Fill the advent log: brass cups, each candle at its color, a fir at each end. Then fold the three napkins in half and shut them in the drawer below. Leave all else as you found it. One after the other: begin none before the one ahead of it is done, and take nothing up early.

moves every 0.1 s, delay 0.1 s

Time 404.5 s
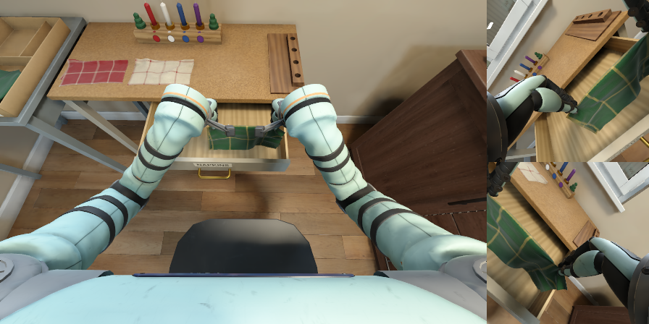C568 R524603320500600501494499600000t513534606i518542606m503539606e573608269 L480604320500600500496500400000t512466606i518457606m503458606e430607269 E500555

R500514491 L500515492
R500516494 L500516495
R500517497 L499517498
R500516499 L499516499
R500509500 L500509499
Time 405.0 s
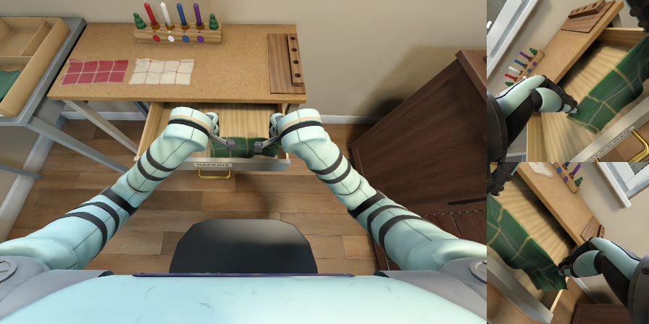C568 R524613316501600500494500600000t513534606i518542606m503539606e580609264 L480613317500600500496500400000t512466606i518457606m503458606e424608264 E500555

hold
hold
hold
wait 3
L501499500
hold
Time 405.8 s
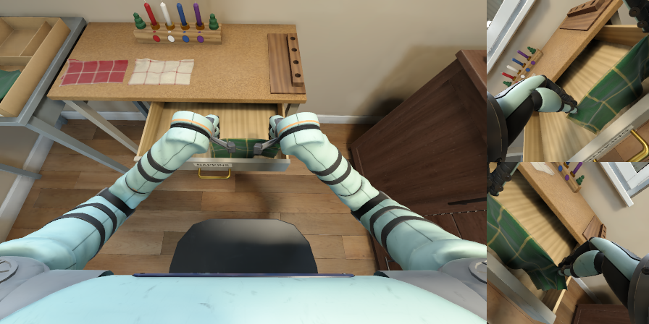C568 R524615317500600500494500600000t513534606i518542606m503539606e582609263 L480615317500600500496500400000t512466606i518457606m503458606e422608264 E500555

L500498499
hold
hold
R500506502e506497503 L500506501
R500513505499501500500e510496503 L500514504
